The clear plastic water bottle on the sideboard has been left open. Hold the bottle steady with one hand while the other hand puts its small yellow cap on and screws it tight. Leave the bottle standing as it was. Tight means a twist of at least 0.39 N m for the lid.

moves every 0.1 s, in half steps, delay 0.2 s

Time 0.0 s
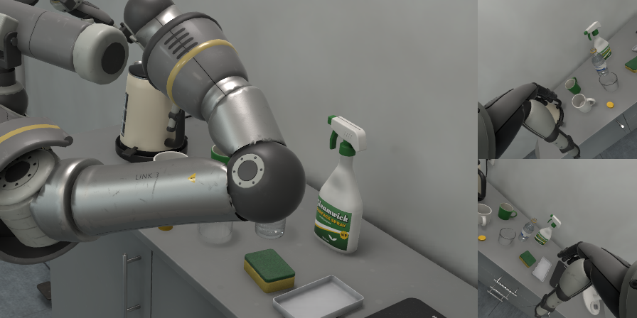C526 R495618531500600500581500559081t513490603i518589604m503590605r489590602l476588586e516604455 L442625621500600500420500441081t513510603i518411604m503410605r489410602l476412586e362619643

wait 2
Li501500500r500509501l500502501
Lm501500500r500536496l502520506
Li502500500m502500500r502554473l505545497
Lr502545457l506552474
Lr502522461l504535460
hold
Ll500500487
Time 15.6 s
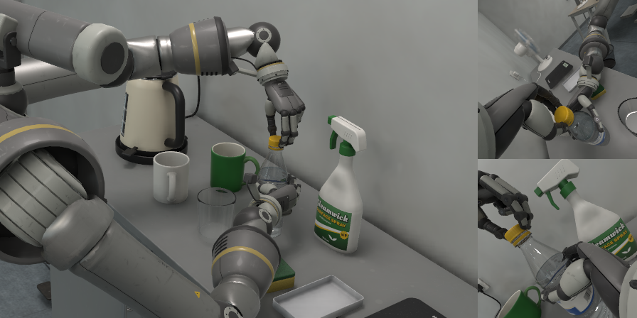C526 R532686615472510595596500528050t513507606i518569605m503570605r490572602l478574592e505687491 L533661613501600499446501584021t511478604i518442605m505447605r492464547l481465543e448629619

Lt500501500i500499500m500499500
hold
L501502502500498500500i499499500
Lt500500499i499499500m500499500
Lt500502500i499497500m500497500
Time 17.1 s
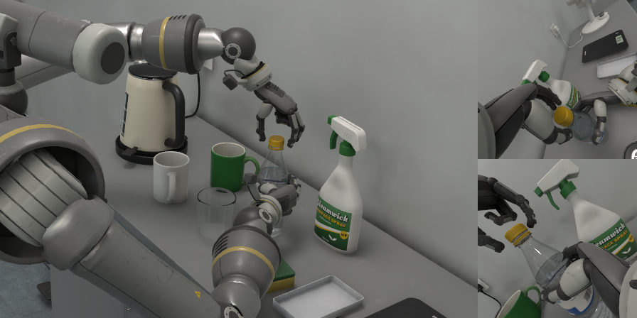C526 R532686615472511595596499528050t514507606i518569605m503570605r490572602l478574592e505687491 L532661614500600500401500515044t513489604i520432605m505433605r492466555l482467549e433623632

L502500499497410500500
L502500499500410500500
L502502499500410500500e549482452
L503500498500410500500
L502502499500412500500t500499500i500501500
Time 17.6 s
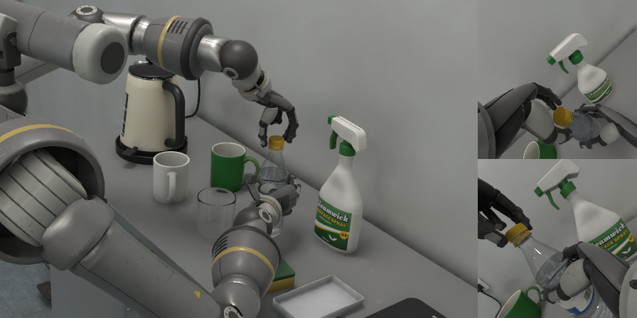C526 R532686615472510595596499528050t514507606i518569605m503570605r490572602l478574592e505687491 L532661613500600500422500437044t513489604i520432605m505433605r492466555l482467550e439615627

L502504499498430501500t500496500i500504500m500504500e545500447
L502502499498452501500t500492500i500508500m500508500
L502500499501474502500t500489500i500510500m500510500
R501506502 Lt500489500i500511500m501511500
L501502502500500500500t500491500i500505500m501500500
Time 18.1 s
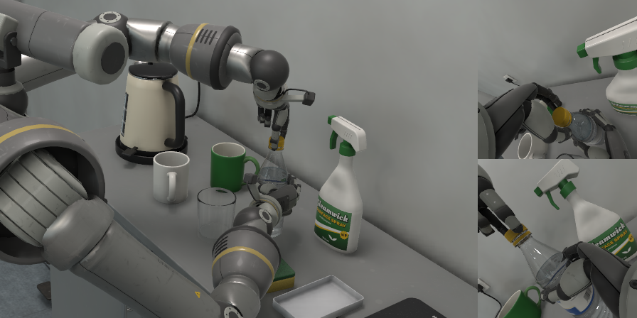C526 R532686615472510595596500528050t514507606i518569605m503570605r490572602l478574592e505687491 L532661613500600500482500402037t513486604i520436605m505436605r492466555l482467550e451614613

Lt501491498i499506499m500505498
Lt502475490i498513495m499513494r500500498l500499498
Lt503472488i498516494m499516493l501500498
Lt503470488i498518494m499518494r500500497
Lm500517494l501500498
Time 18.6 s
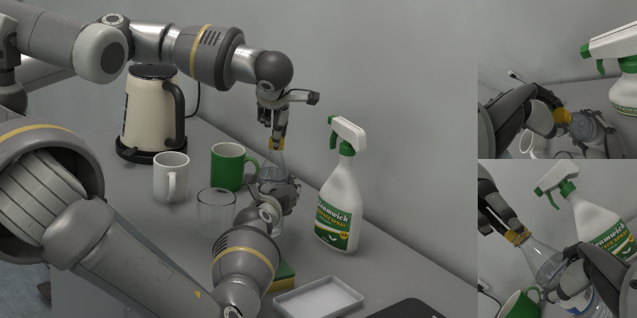C526 R532686615472510595596500528050t514507606i518569605m504570605r490572602l478574592e505687491 L532661613500600500485500401024t513478604i520442605m505441605r492466554l482467549e452614612

L500502500500514500500r500500498
L500502500500534500500r500500498l500500498
L500502500500552500500
L502504499500566500500r500500498l500500498
L500504500500572500500e456500548
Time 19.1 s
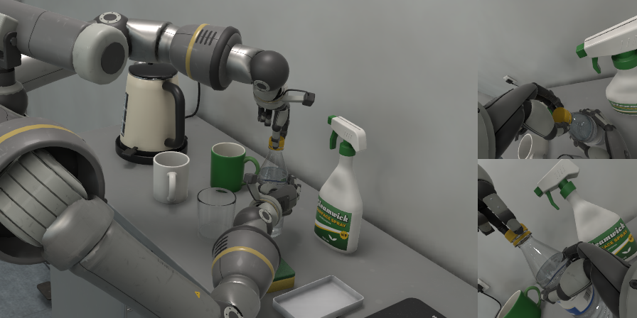C526 R532686615472510595596500528050t514507606i518569605m504570605r490572602l478574592e505687491 L532661613500600500468500405023t513479604i520443605m505442605r492466551l483467546e448614617

L500504500498572501500t503468486r500500498l500499498
L500504500498572501500t504464483i497519493m499519492r500499498
L500506500499572498500t503468486i498517494m499517493e463516537
L498504501499570498500t503465483i498519493m500519492l500499499
L500504500500568500500t504462480i498522492m501520491r499499499
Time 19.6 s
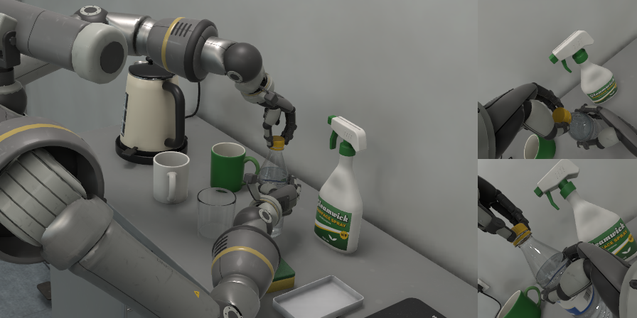C526 R532686615472510595596500528050t514507606i518569605m504570605r490572602l478574592e504687491 L532662613500600500415500447023t513478604i519443605m504442605r492466548l482466544e436616628

L500504500500564500500t504460479i497523491m500521490
L500504500498560501500i496522491
L500504500498552501500t504461479r500499499e498518504
L501504502500544500500m505521490
L501504502500538500500
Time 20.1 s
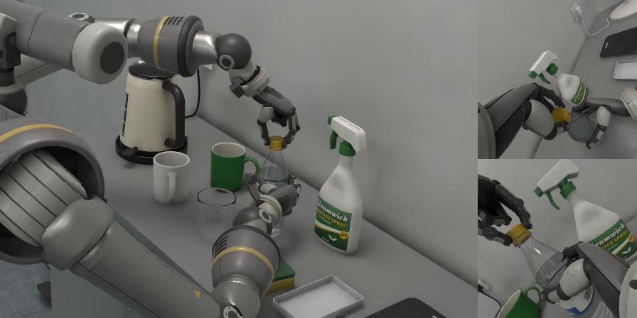C526 R532686615472510595596500528050t514507606i518569605m503570605r490572602l478574592e504687491 L532662612500600500400500505020t515477604i522445605m498444604r491465547l482465543e432622632

L501504502500532500500t499462479i497522491
L500504500501526502500
L500504500501524502500t495463480
L500502500500522500500
R500506500 L500502500500520500500t494464480m506520489
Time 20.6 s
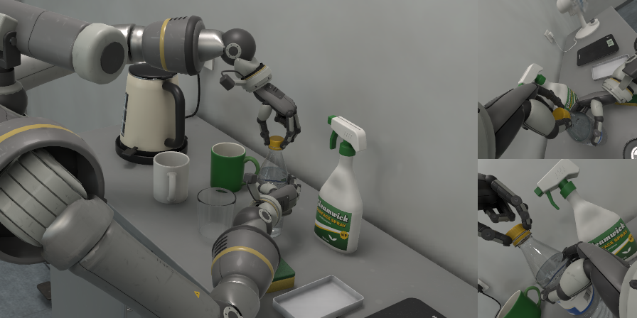C526 R532686615472511595596500528050t514507606i518569605m503570605r490572602l478574592e504687491 L532662613500600500406500533017t520475603i522445605m498445604r492464547l482465543e434626632

Rm501492499r499492500l499501500 L500502500500512500500t493464481m506521489
hold
Lt491465482
hold
L500502500500504500500t489466482i494519492m504520489
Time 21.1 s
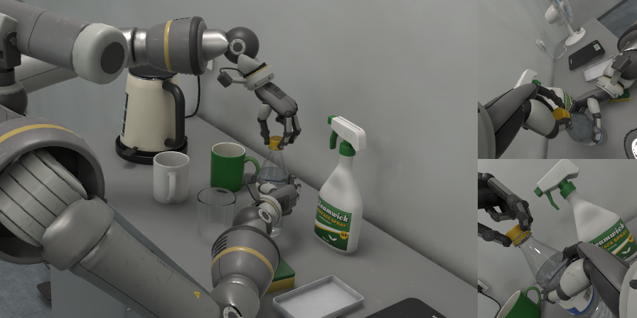C526 R532686615473511596596500528050t514507606i519569605m504571605r489572602l477575592e504687491 L532662613501600500411501545017t520475603i523446605m500445605r492464547l482465543e435627631

L500504500500510500500t489466483i494518493m504520490
L501504502500516503500t489466483m503519491
L501504504501516502500i497516493m498518492
L502504506500516500500t493467483i499512495m497516493
Rt496535492i499478497m500490498r501492499l501499500 L500504507500512500500t497470485i500505498m498519492
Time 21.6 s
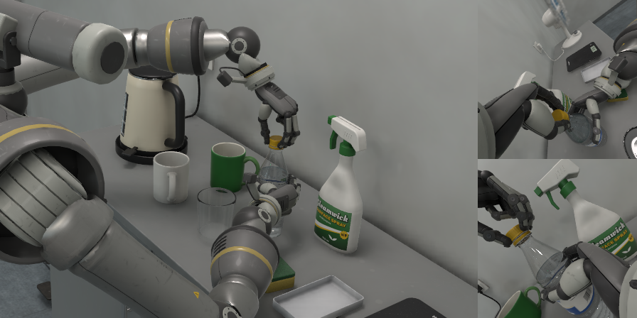C526 R532686616473510596596500527050t515509606i518571605m504571606r489573602l477576592e504687492 L532662612500600500415500552015t512475603i518452603m508443605r492464547l482465543e436628630

Li499503499m498522490
Lt499474488i499507498m496525490
hold
Rt494533492i499476497l501498500 Lt500480491i500504498m496521492
L503502508500496500500t500491496i500499500m498509497
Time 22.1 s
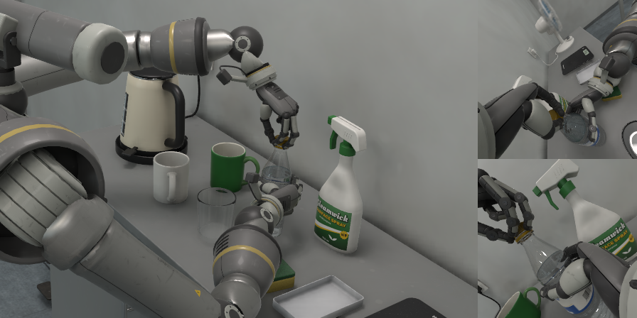C526 R532686616472510596596500528049t516510606i518573605m504572605r489574602l478575591e505686491 L531662612500600499418500558006t509469601i518459600m509441606r492464547l482465543e437629629

L503502508500492500500t500500499i500496501m500499499
Lt499500499i500495501
Rt494534492r501491500l500497501 L504500505503496500500m499499499
L504500505t499499499i500496501m499500500
Lt498501500i500495502m500499500
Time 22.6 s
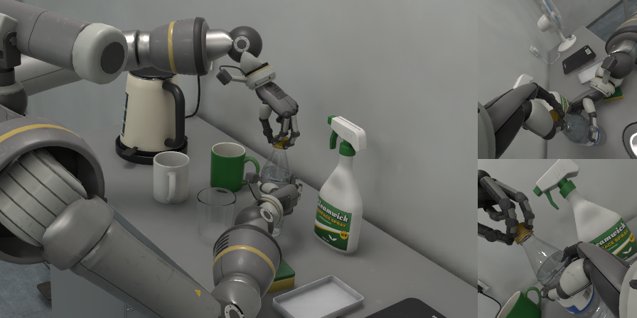C526 R532686616472510595596500528049t515510606i518572605m504572605r489574602l478574591e505686491 L531662612500600499417500555010t510472602i518461599m510438606r492464547l482465543e437629630

Lt499507501i501486504m499496500r500500501l500500501
Rt493533492l500499500 Lt500514502i502475505m499492499r500501503l500501503
Lt502518502i502468505m496488499r500502506l500502505
Lt503516501i502462501m495487499
Rt494535492i500478497l500497501 Lt502511501i501475499m497493500r500500503l500500503
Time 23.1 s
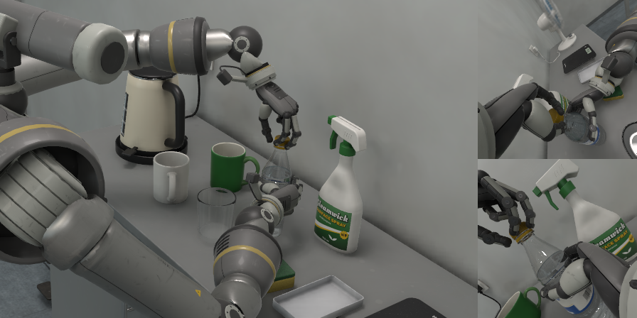C526 R532686615472510595596500528049t515510606i517572605m504572605r489574602l478574591e505686491 L531662612500600500416500555028t509481603i519447603m509432605r492465549l482466544e437628630

Li500495500m499499500r500500503l500500502
Lt501503500i500507501m500503500r500500502
Lt501501500m500503500
Li500505501r500500501l501500501
Lr500500501
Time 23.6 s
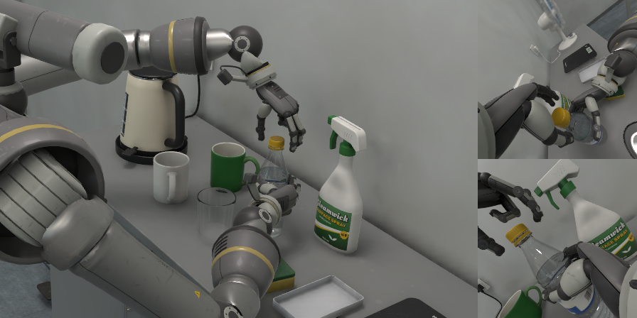C526 R531686615472510595596500528050t512508606i518570605m504571605r490573602l478574592e504687491 L532662613500600500416500554059t512494604i520421605m505424605r492466554l482467549e437628630

Rt497535493l500498500
hold
Lt500498500m500501500
L501502502500492500500t500495500i500504500m500505500e494492505
Rt498536493l499497501 L501502502500480500500t500495500e489488508
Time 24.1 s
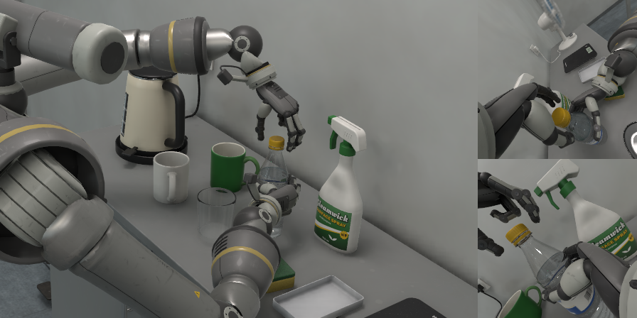C526 R531686615472510595596500528050t512508606i518570605m504571605r490573602l478573591e504687491 L532662613500600500416500554056t513495604i520426605m505426605r492466555l482467550e437628630

L501500502498472501500t500495500i500504500m500505500
L503500500498468501500t500498500i500501500m500501500
L503502500500462500500t501486498i499507499m500506499r500500499l500500499
L501500502500454500500t500499500i500502500m500502500r500500501l500500501
L500500503500458500500t500497500i500504500m500505500r500500501e491474504
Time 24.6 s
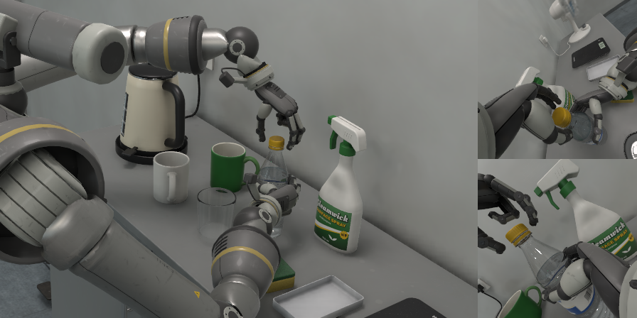C526 R532686615472510595596500528050t512508606i518570605m504571605r490572602l477573592e504687491 L532662613500600500406500533046t513489604i520430605m505431605r492466555l482467550e434625632

L501500502500472500500t499499501i500505500m500506501r500500501l500500501
L501502502500486500500t500493501i500509500m500509501
L501502502500494500500t500490500i500511500m500511500
Rt499536493i499480498 Lt500495500i500505500m500503500
Lt501483495i499507498m500507497r500500498l500500498
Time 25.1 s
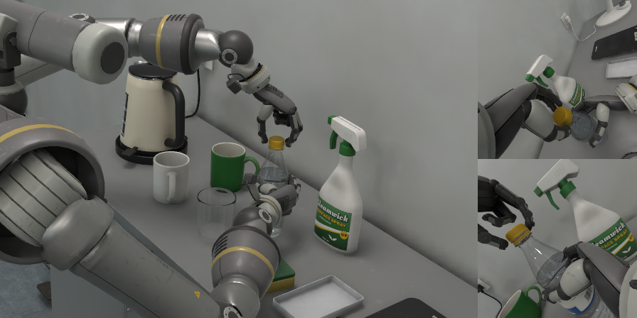C526 R532686615472510595596500528050t512508606i518570605m504571605r490572602l477573592e504687491 L532662613500600500400500506029t513481605i520440605m505440606r492466556l482467550e432621632

Lt503468486i498514495m500513493
Lt505460478i498519492m499519490r500500497l501500498
Lt505462480i498520493l501500498
L502500499t506463481i497522492m500520491r500500498
L502500499500510500500t505470487i497519494m501516494r500500498l500500498
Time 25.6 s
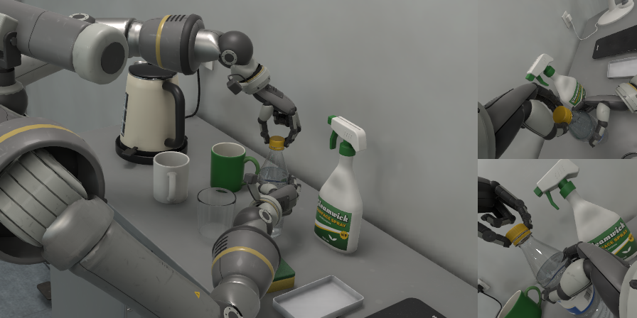C526 R532686615472510595596500528050t513508606i518570606m504571605r490572602l477573592e504687491 L532662614500600500400500506023t512477604i520441605m505443605r492466554l482467549e432621632

L502500499500522500500t505472489i497517495m500514495r500500498l500500498
Rt500536493i499480497 L502502499500526500500t504469487i497518495m498515494r500500498
L500502497500526500500t504465484i497520494m499517493r500500498l500500498
L500502497500526500500t502469486i498518494m500514494r500500498
L499504498498524501500t502466484i498521493m500516494r500500498l500499498
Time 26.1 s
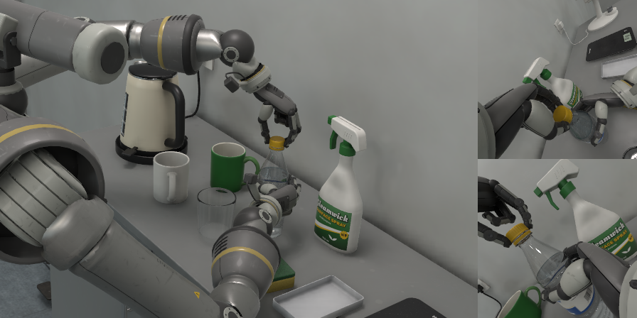C526 R532686615472510595596500528050t513508606i518569606m504570605r490572602l477573592e504687491 L532662614500600500402500521023t515478604i519441605m504444605r492466551l482467546e433624632

L499504498500522500500t501462480i498523491m501517492r500499498
L500504497500520500500t500461479i498524491m501517492
L500504497498518501500l500499499
L499504498498516501500t498461479r499499499
L499504498500512500500
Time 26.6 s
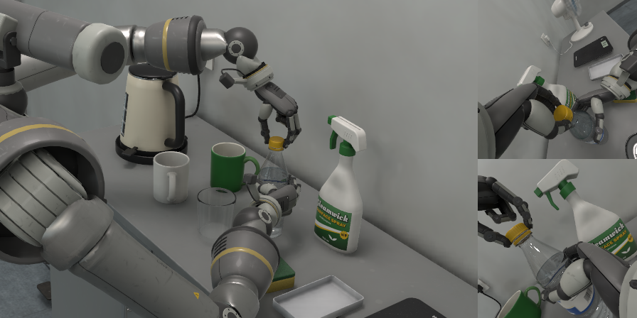C526 R532686615472510596596499528049t513508606i518569606m504570605r490572602l477573592e504687491 L532662613501600500409501541022t518477604i518441605m504445605r492466548l482466543e435627631

hold
Lt495462479r500499499
hold
hold
Rt501536492i499481497m499492499r500492499l500498500 L498504497501506502500t494462480i500525491
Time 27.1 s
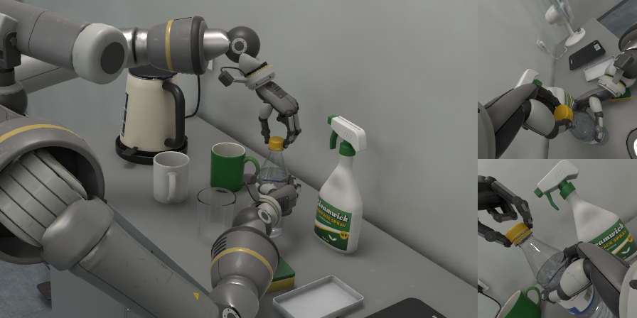C526 R532686615473510596596499528049t513508606i518569606m504570605r490572602l477573592e504687491 L532662613501600500411501546021t519477604i517440605m504446604r491465547l482465543e435627631

L498504497501514502500e506498495
L499504496500518503500t493462480
Rt501536493r500492499l500497501 L498504497500518503500t492461479i496523491m500515493
L498504497500512500500
L498504497500506500500
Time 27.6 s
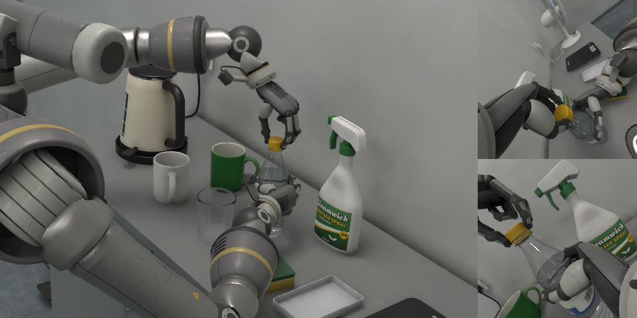C526 R532686615473510596596499527049t513508605i518568605m504570605r490571602l478573591e504688491 L532662613500600500415500553021t519477604i523441605m505446604r492464547l482465543e437628629

hold
hold
L498504497500506503500t491462479
L498504497500510503500
L498504497500510500500
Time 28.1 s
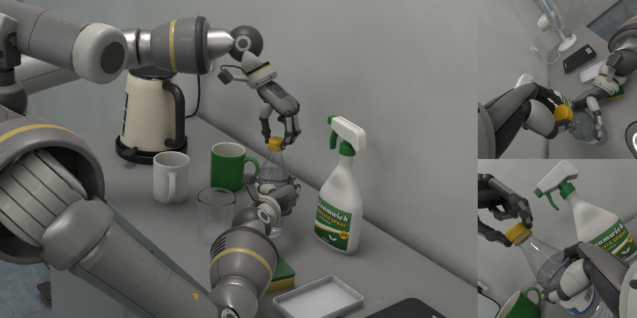C526 R532686615473510596596499527049t513508606i518568605m504570605r490571602l478573592e503688491 L532662613501600500417501556021t518477604i522441605m504446604r492464547l482465543e437628629

L498504497500510500500
hold
L498504497m501518492
hold
hold
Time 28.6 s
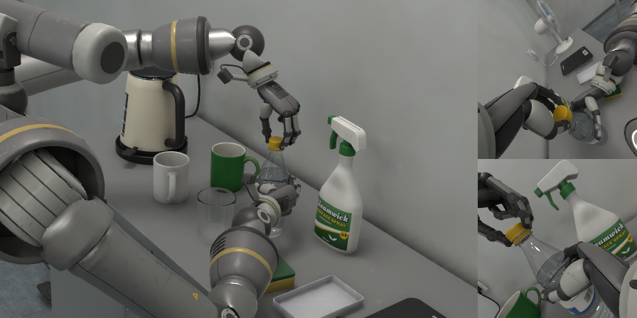C526 R532686615473510596596499527048t513508606i518568605m504570605r490571602l478573592e503688491 L532662613501600500420501560022t516477604i522441605m504444605r492464547l482465543e438628629

L499502498500496503500t496469486i496517494m500514494
R501504502 L498500497500488503500t497489497i499506499m500505498
L496498498501486502500t499500500i500499500m499500500
R501502502t501528496i499487498m500494499r500494500l499499500 L499496498500484500500t500501500
Rt500509500i500495500m500498500r500498500l500499500 L499496498500484500500m500499500
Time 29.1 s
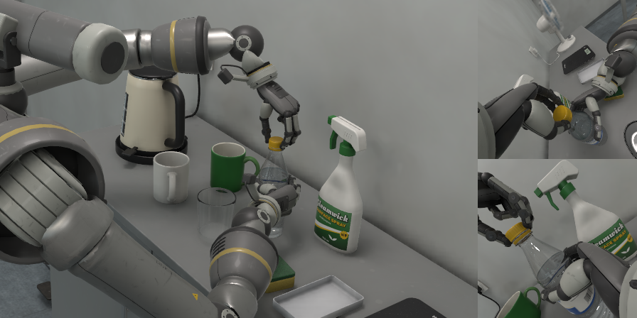C526 R532686615473510596596499527048t513508606i518568605m504570605r490571602l478573592e503688491 L532662613500600500417500555023t516478604i521441605m504443605r492464547l482465543e437628630

R503500500t500499500i500501500m500501500r500501500l500501500 L497494500500484500500t499500500i500499500e490484507
R502500499l501499500 L497492500500490500500t500502499i500497500m501498499
Rt500501500m500501500r500501500l500501500 L500488500t499507499i500493500m501495499r500500501l500500501
R502500499t501501501i500501500m500501500r500501500l500501500 L501486502t498510500i499491500m501490499r500501503l500501502
Rt501500501i500502500m500503500r500503500 L500480500t498511500i498490500m501487499r500502506l500502505
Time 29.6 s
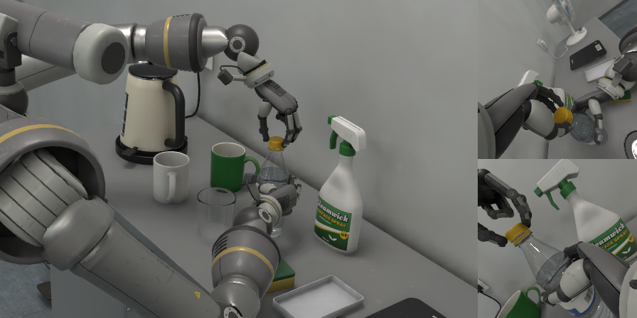C526 R532686615472510595596500528054t513504605i518571605m504571605r490573602l478574591e504687491 L532660612501600500410501544029t516481604i522438605m504440605r492464547l482465543e435625631

R500500497t501494500i500508500m500509500r500508500l500507498 L498470501t498510501i498489500m501488500r500501504l500501503
Rt500488498i500514500m500515500r500512500l500510496 L497460502500498500500t499508500i499491500
Rt500485496i500518497m500514500r500513500l499512494 L487454502498492501500i500496500r500500502l501500501
R499500498t500490498i500511498m500510500r500507500l499508496 L476450505498486501500t499503500
Rt500496499i500503499r500505500 L467458509501478502500i500502500l500500501
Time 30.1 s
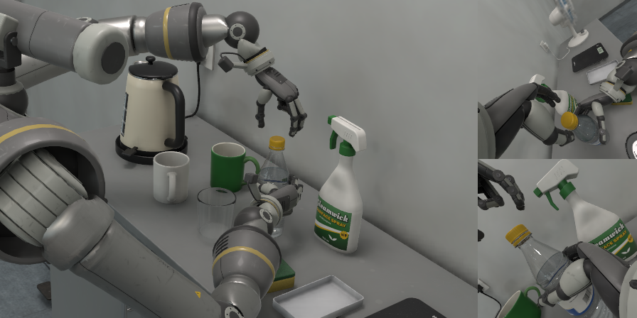C526 R532686615472510595596500528075t513495605i518583606m503583606r490583602l477583588e505687490 L531651613501600500409501542059t513495604i520423605m506425605r492466552l481467547e434620631

R502500499l499502499 L460472510500470500500r500500502l500500501e453466524
R502500499 L453484510500466500500l500500501
L451490511500466500500l500500501
L451492511500466500500r500500501l500500501
R502500496 L451492511498466501500l500500501
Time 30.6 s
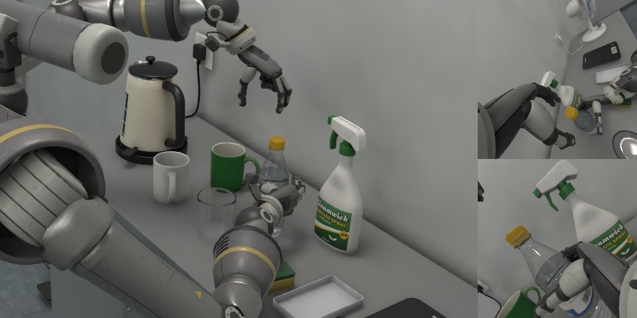C526 R532685614472510595596500528081t513489603i518589604m503590606r490590602l476588586e505686490 L520643615500600500402500518060t513497604i520424605m506424605r492466555l482467548e421613637

R504498485 L451492511498466501500
R507498472 L451492511500468500500
R512496456 L459492508500472500500l501500501
R517492438 L468496507500478503500e475484503
R522484422 L478498504500484503500
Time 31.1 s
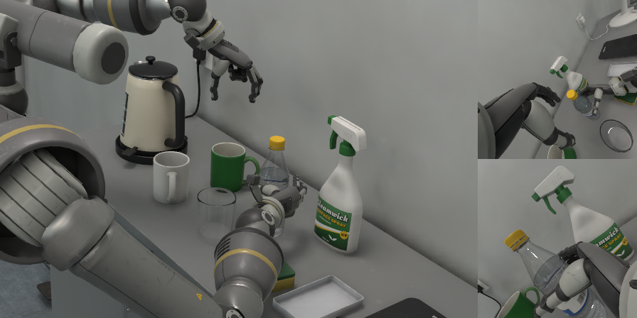C526 R533685610472510595596500528081t513489603i518589604m503590606r490590602l476588586e506685484 L507640618501600500401501486060t513497604i520424605m506424605r492466555l482467549e409609641

R524474415 L485496503500490500500
R521472427
R516474444e511462445
R512480462 L500502500
R507486475
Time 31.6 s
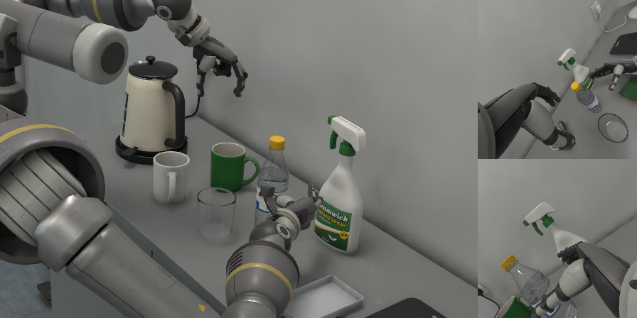C526 R539680591472511595596500528081t513489603i518589604m503590605r490590602l476588586e509679468 L502639619500600500403500475060t513497604i520424605m506424605r492466555l482467550e406607642

R502494489
hold
hold
hold
hold
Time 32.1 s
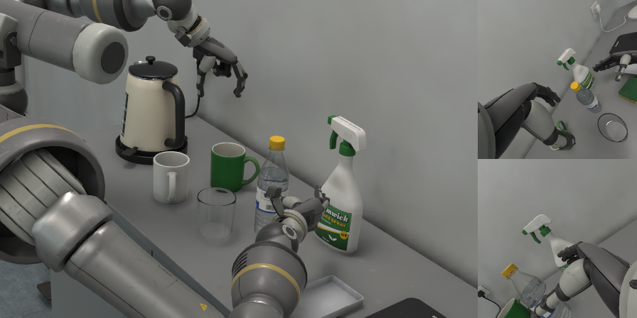C526 R541677585472510595596500528081t513489603i518589604m503590605r490590602l476588586e510675462 L502640619500600500403500476060t513497604i520424605m506424605r492466555l482467550e406607641

hold
R500500500 L500500500
hold
hold
hold
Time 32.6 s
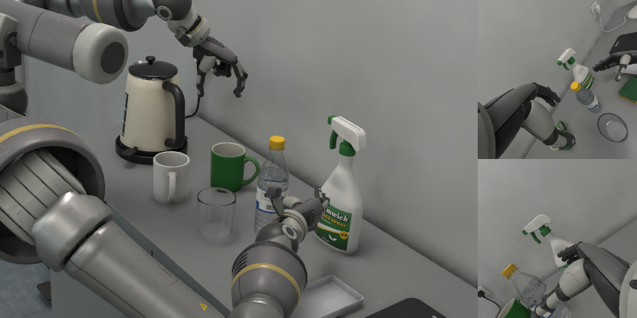C526 R540677585472510595596500528081t513489603i518589604m503590605r490590602l476588586e510675462 L502640619500600500403500476060t513497604i520424605m506424605r492466555l482467550e406607641

hold
hold
hold
hold
hold
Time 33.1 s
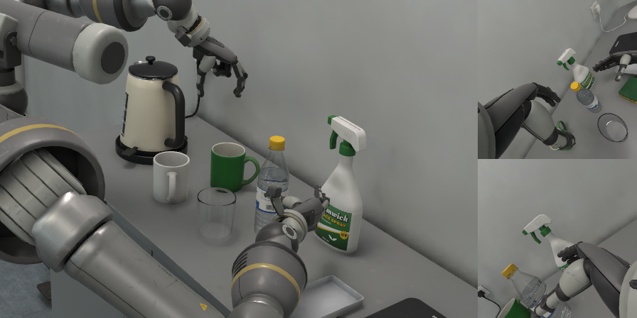C526 R540676585472510595596500528081t513489603i518589604m503590605r490590602l476588586e510674462 L502640619500600500403500476060t513497604i520424605m506424605r492466555l482467550e406607641

done
